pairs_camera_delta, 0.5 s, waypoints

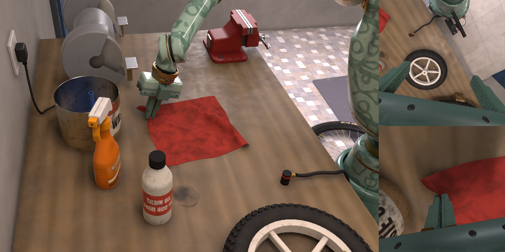R -111 -35 1127, -33 78 53, 88 5 47, 2. L 415 -123 633, -5 76 64, 84 38 -38, 110. Camera 723, 5 -76 -64

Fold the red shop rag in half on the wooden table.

R: position x=-19 y=-1 z=-1 rotation rx=-1.8 ry=-2.7 rz=+3.2 grip=+1 | L: position x=+0 y=+0 z=+0
